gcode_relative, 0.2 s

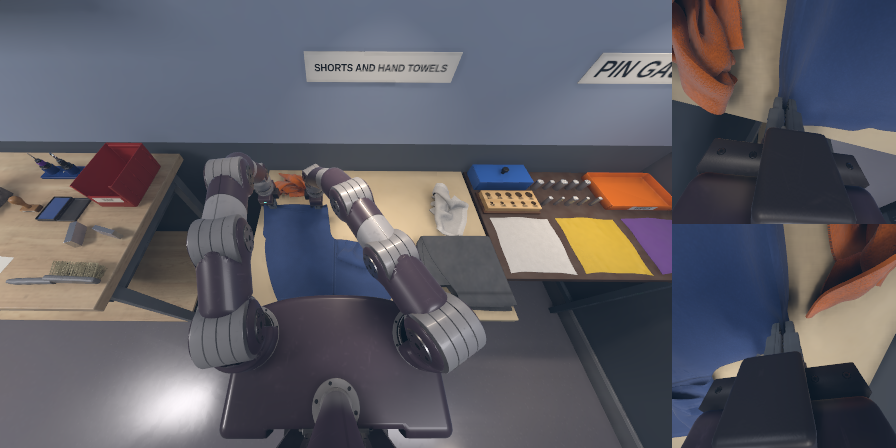R 593 76 841, 17 0 -98, 98 0 17, 6. L 596 271 840, 14 0 -99, -99 1 -14, 7. Base. Head 0 58. Camera 13 2 1623, 53 0 -85, 0 -100 0

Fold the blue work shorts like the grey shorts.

T1 G91 G1 X-0.8 Y-0.8 Z0.0 A0.0 B0.0 C0.0 S7.1
T2 G91 G1 X-0.3 Y-1.1 Z-0.3 A-0.1 B-0.4 C0.5 S7.2
